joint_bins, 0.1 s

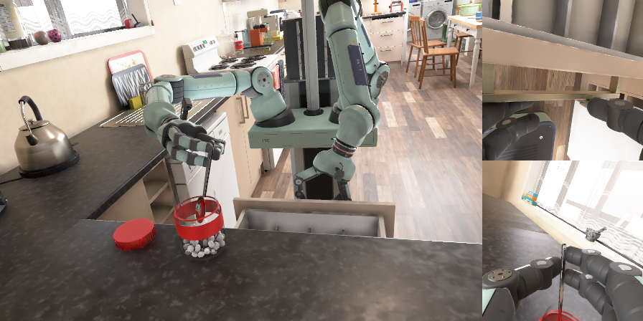R joints 38 67 68 73 4 21 -24, 887 -114 358, 66 75 -5, 71 -61 34, 0, tips 0 -10 176, 15 10 178, -15 10 177. L joints -37 54 -46 105 52 54 41, 611 57 65, 10 -45 -89, 19 -87 46, 59, tips 0 40 166, 15 -42 168, -15 -39 167. Torso joints 456. Camera 1467 161 622, -86 -31 -41, -28 95 -14

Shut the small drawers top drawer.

129 130 128 128 127 128 126 0 128 128 128 128 128 128 128 128 128 132 134 128 111 121 136 135 94 128 128 128 128 128 128 128 128 128 127
